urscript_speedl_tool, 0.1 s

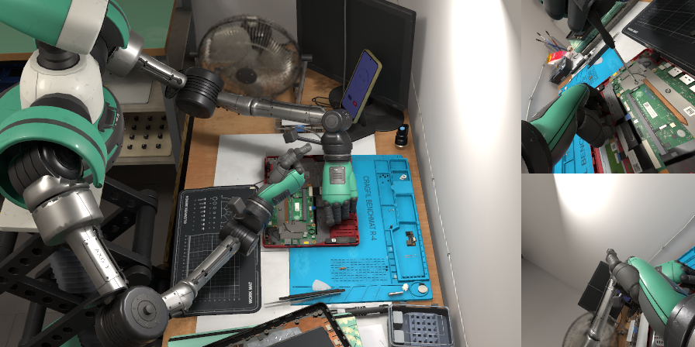R -10 1024 1197, -2 -37 93, 99 -14 -4, 0, tips 54 100 77, 23 46 56, 5 45 53, -12 42 46, -29 41 44. L 86 1236 1175, 0 100 1, 3 -1 100, 1, tips 18 -35 106, 18 -59 108, 7 -43 74, -10 -40 65, -21 -39 59. Base. Camera 1246, -4 68 73, 100 6 0

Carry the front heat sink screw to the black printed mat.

speedl(in_tool([0.006, -0.032, -0.005, 0.66, 0.09, 0.24]), a=5) # right
rq_move(255) # right
set_thumb([0.000, 0.000, 0.000]) # right
set_index([0.000, 0.000, 0.000]) # right
set_middle([0.000, 0.000, 0.000]) # right
set_ring([0.000, 0.000, 0.000]) # right
set_little([0.000, 0.000, 0.000]) # right
speedl(in_tool([0.000, 0.000, 0.000, 0.00, 0.00, 0.00]), a=5) # left
rq_move(248) # left
set_thumb([0.000, 0.000, 0.000]) # left
set_index([-0.010, -0.006, -0.001]) # left
set_middle([0.000, 0.000, 0.000]) # left
set_ring([0.000, 0.000, 0.000]) # left
set_little([0.000, 0.000, 0.000]) # left
set_base([0.000, 0.000, 0.00])
